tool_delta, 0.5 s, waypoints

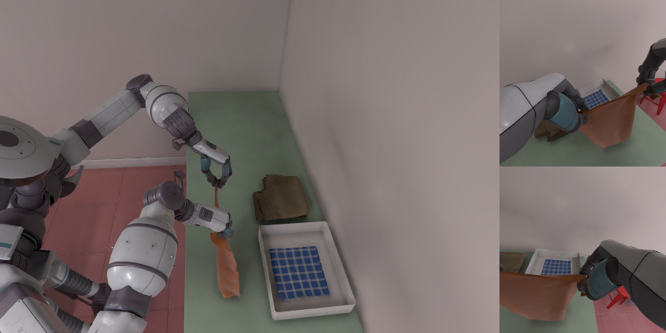R -47 882 631, 11 95 28, 97 -4 -25, 0, tips 23 51 151, 29 72 154, 6 69 153. L -68 862 819, 4 97 -24, -100 3 -6, 0, tips 21 -53 151, 30 -72 155, 6 -69 153. Base. Camera 1371, 4 69 73, 100 -6 0

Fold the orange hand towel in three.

R482459501509496503501t501516494i500485494m500495498 L501546508491500498500t503483493i499516493m500505498 B500500500
